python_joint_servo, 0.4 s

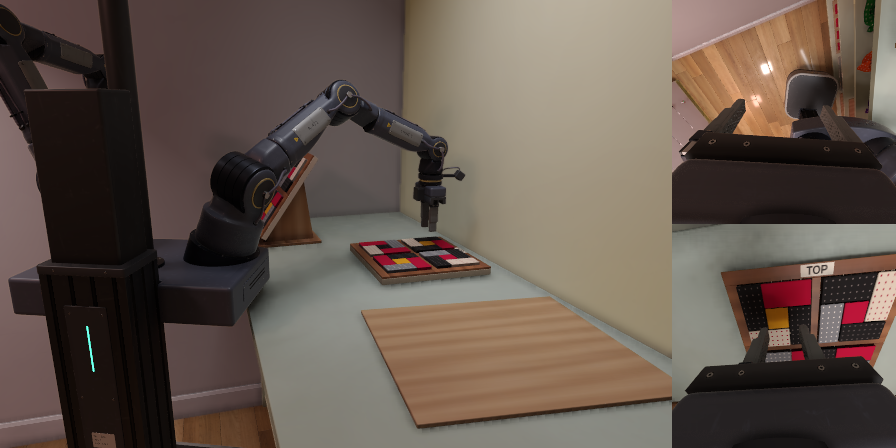R joints 24 51 -46 57 24 67 10, 450 -622 91, 1 0 -100, -93 -37 -1, 43. L joints 1 -5 3 106 -20 80 6, 341 286 314, 0 0 -100, 0 -100 0, 110. Torso joints 522. Base. Camera -914 -536 436, 96 13 -25, 13 -99 -1
right.servo_j([0.424, 0.882, -0.799, 0.990, 0.417, 1.161, 0.166])
right.gripper.move(0.043)
left.servo_j([0.019, -0.080, 0.052, 1.842, -0.351, 1.402, 0.097])
left.gripper.move(0.110)
torso.move(0.522)
base.move(0.000, 0.000, 0.000)

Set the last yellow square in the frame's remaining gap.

right.servo_j([0.402, 0.688, -0.870, 1.222, 0.383, 1.123, 0.017])
left.servo_j([0.019, -0.079, 0.051, 1.844, -0.351, 1.400, 0.097])
